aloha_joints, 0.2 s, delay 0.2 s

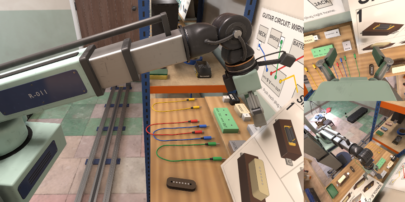R joints 81 105 68 96 -5 -80 12, 133 -694 193, -3 -44 -90, -100 7 0, 96. Torso joints 642. Base. Camera -344 -483 510, 84 11 -53, 12 -99 -1
[1.422, 1.838, 0.068, 0.096, -0.095, -1.395, 0.210, 1.00, 0.642, 0.000, 0.000, 0.000]

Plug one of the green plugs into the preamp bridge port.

[1.422, 1.838, 0.068, 0.096, -0.093, -1.394, 0.209, 1.00, 0.642, -0.095, -0.012, 0.144]
